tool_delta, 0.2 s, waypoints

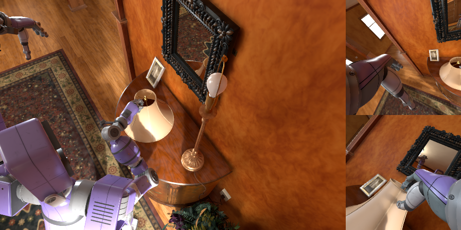R -150 1031 638, 38 73 57, 40 -68 61, 30, tips 15 25 124, 23 70 125, 6 70 125, -10 40 66. L -475 611 638, 0 100 0, -20 0 -98, 96, tips 15 12 123, 21 -106 124, 4 -106 125, -13 -107 122. Camera 1246, 3 87 50, 100 -3 0

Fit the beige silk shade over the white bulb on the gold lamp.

R500491510500500500501t500499500i500500500m500500500r500500500 L500500500
